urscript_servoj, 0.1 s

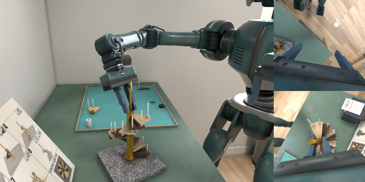R joints 93 32 -91 59 -60 81 -73, 588 -156 216, -6 50 -87, 99 12 0, 21. L joints 98 47 -75 117 -76 106 -107, 378 174 292, 0 0 -100, 0 100 0, 110. Torso joints 362. Base. Camera 936 307 504, -59 -72 -37, -78 62 2
servoj([1.6166, 0.5573, -1.5957, 1.0214, -1.0399, 1.4180, -1.2666]) # right
rq_move(206) # right
servoj([1.7029, 0.8159, -1.3044, 2.0342, -1.3213, 1.8498, -1.8747]) # left
rq_move(0) # left
set_torso([0.362])
set_base([0.000, 0.000, 0.0000])

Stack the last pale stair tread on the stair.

servoj([1.6120, 0.5562, -1.5960, 1.0158, -1.0410, 1.4162, -1.2728]) # right
rq_move(173) # right
servoj([1.7029, 0.8143, -1.3048, 2.0321, -1.3213, 1.8504, -1.8752]) # left
set_base([0.000, 0.000, 0.0001])
